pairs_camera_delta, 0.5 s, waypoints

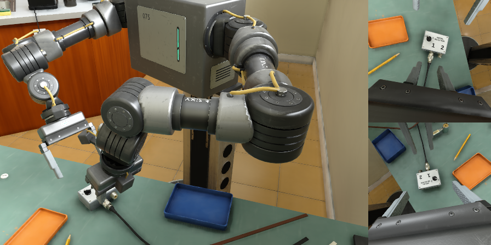R -265 103 793, 42 90 8, -70 38 -60, 110. L -171 161 716, -28 63 72, 70 -38 60, 40. Base. Camera 1397, 0 -85 -53

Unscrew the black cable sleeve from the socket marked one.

R: position x=+4 y=+13 z=+5 rotation rx=+0.5 ry=-0.8 rz=+1.2 | L: position x=-1 y=+3 z=+5 rotation rx=-1.2 ry=-0.5 rz=+0.7 | base forward=+0 left=+0 turn_left=+0.0
